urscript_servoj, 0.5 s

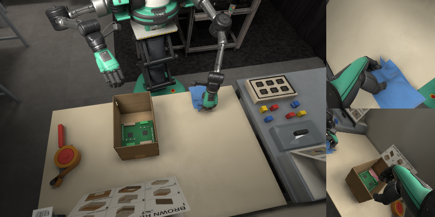R joints 79 83 -55 114 83 -67 18, 499 -323 1095, 9 2 -100, 96 26 10, 45, tips 15 17 125, 21 77 125, 4 77 126, -12 77 121, -28 79 110. L joints 81 16 -83 50 75 -78 18, 586 103 830, -50 16 -85, -81 25 53, 28, tips 15 -25 124, 21 -68 125, 4 -68 126, -12 -68 122, -27 -70 109. Torso joints 257. Base. Camera 1051 -308 1711, -48 17 -86, 33 94 0
servoj([1.3871, 1.4445, -0.9514, 1.9983, 1.4535, -1.1744, 0.3060]) # right
rq_move(136) # right
set_thumb([0.015, 0.017, 0.125]) # right
set_index([0.021, 0.077, 0.125]) # right
set_middle([0.004, 0.077, 0.126]) # right
set_ring([-0.012, 0.077, 0.121]) # right
set_little([-0.028, 0.079, 0.110]) # right
servoj([1.4095, 0.2746, -1.4542, 0.8797, 1.3098, -1.3557, 0.3065]) # left
rq_move(181) # left
set_thumb([0.015, -0.025, 0.124]) # left
set_index([0.021, -0.068, 0.125]) # left
set_middle([0.004, -0.068, 0.126]) # left
set_ring([-0.012, -0.068, 0.122]) # left
set_little([-0.027, -0.070, 0.109]) # left
set_torso([0.257])
set_base([0.000, 0.000, 0.0000])

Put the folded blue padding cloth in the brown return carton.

rq_move(137) # right
set_middle([0.004, 0.076, 0.126]) # right
servoj([1.4361, 0.0908, -1.4303, 0.5392, 1.3229, -1.3346, 0.1440]) # left
rq_move(176) # left
set_index([0.021, -0.069, 0.125]) # left
set_middle([0.004, -0.069, 0.126]) # left
set_ring([-0.012, -0.069, 0.122]) # left
set_little([-0.027, -0.072, 0.109]) # left
set_base([0.000, 0.000, -0.0003])
